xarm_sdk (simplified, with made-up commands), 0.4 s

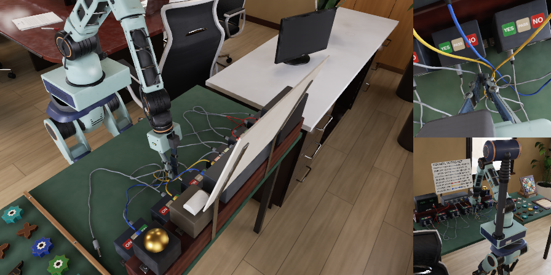R 527 -46 49, 18 -1 -98, -2 -100 0, 12. Base. Camera 1016 -535 833, -43 60 -67, 79 61 3
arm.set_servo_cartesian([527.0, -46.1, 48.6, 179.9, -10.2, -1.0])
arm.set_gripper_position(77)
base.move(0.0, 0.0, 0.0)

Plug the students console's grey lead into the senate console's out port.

arm.set_servo_cartesian([553.3, -45.9, 49.6, 179.9, -10.2, -1.0])
arm.set_gripper_position(1)
base.move(-0.1, 0.0, 0.0)
